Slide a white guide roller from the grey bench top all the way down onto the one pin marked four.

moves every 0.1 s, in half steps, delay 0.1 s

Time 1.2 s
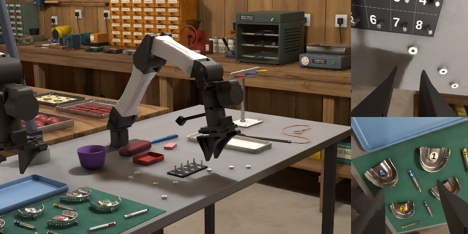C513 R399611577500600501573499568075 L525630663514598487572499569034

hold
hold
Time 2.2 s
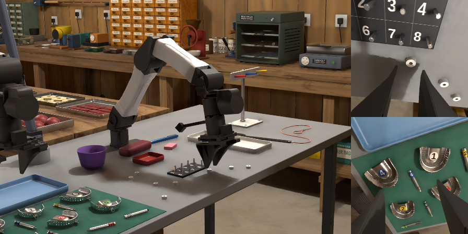C513 R399611577500600501573499568075 L525636664513598487572500570034

hold
hold
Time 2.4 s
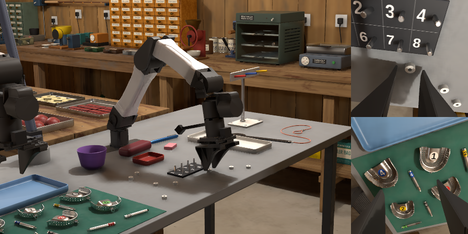C513 R399611577500600501573499568075 L524637665512598488572500570034

L498510500498500500500
L500510498
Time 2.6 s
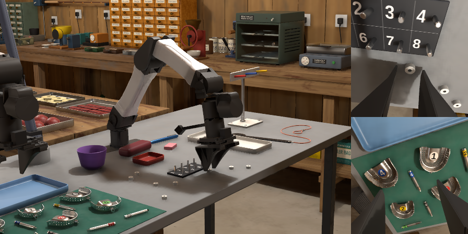C513 R399611577500600501573499568075 L524637665512598488572500570034

L498508498500500500500
L498508498
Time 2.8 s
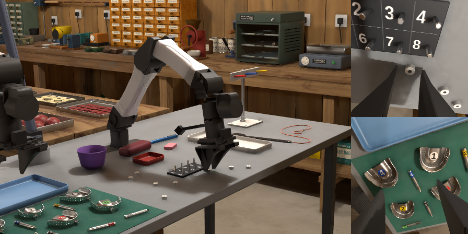C513 R399611577500600501573499568075 L524637664512598488572500569034

L498506500
L498506500
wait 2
L500508500
L502508498498500498500
L500508498
L498508500500500500500
hold
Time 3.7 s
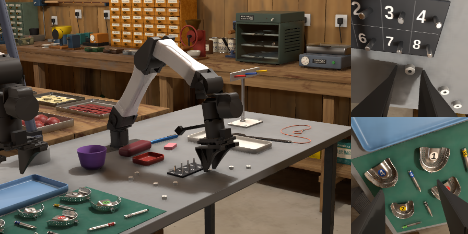C513 R399611577500600501573499568075 L524638664513598487572500569034

hold
hold
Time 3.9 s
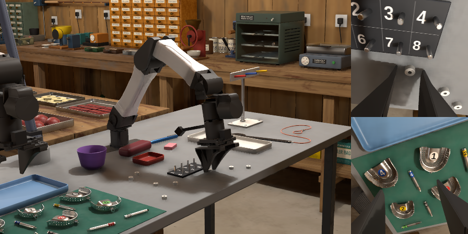C513 R399611577500600501573499568075 L524638664513598487572500569034

L498504502500500500466
hold
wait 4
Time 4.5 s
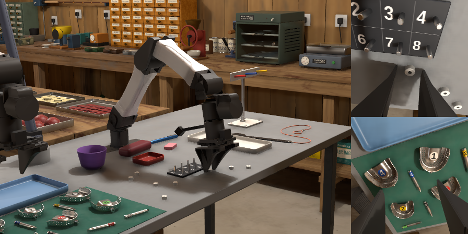C513 R399611577500600501573499568075 L524638664513598487572500569018

hold
hold
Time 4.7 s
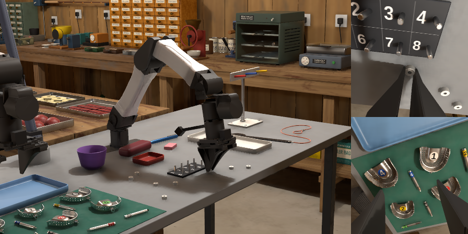C513 R399611577500600501573499568075 L524638664513598487572500569013

L497492505502500500500
L495472511
L492448517504500499500
L489422526504500497500
L486404532499500494500
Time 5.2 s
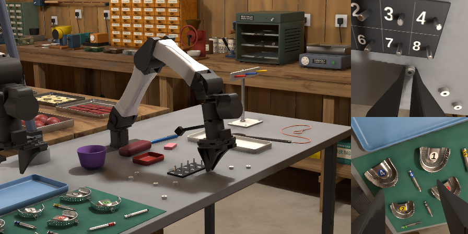C513 R399611577500600501573499568075 L523638665512599489572500569013

L487394536492500487500
L484404543487500482500
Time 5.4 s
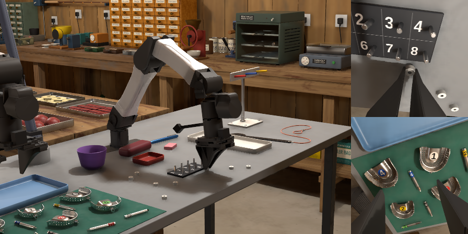C513 R399611577500600501573499568075 L522634667511599490572499569013

L475434552485500482500
L466476561
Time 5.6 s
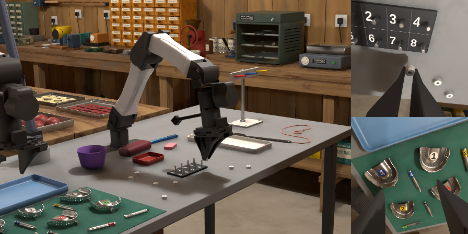C513 R399611577500600501573499568075 L521626669515598485572499569013

L467512553493502495500
L472534542498502500500
